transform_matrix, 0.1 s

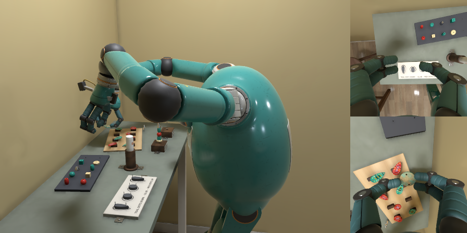R 539 -124 104, 19 11 -98, 98 -2 19, 24, tips 0 -23 130, 12 18 131, -12 17 130. L 404 303 248, 32 4 -95, -10 -99 -7, 40, tips 0 29 130, 12 -28 131, -12 -28 131. Base. Camera -1 1184 577, 16 -94 -30, -99 -17 -1
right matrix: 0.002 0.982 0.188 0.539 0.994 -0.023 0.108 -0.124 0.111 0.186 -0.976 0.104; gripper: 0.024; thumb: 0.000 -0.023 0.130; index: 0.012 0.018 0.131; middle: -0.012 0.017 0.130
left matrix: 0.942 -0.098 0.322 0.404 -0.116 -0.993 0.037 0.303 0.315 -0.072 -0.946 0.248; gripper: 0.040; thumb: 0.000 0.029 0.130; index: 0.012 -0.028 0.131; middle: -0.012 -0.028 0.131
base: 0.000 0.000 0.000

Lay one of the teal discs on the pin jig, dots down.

right matrix: 0.226 0.938 0.262 0.533 0.954 -0.267 0.134 -0.066 0.196 0.220 -0.956 0.119; gripper: 0.009; thumb: 0.000 -0.020 0.128; index: 0.012 0.015 0.129; middle: -0.012 0.015 0.130
left matrix: 0.948 -0.046 0.316 0.397 -0.076 -0.994 0.084 0.344 0.310 -0.103 -0.945 0.243
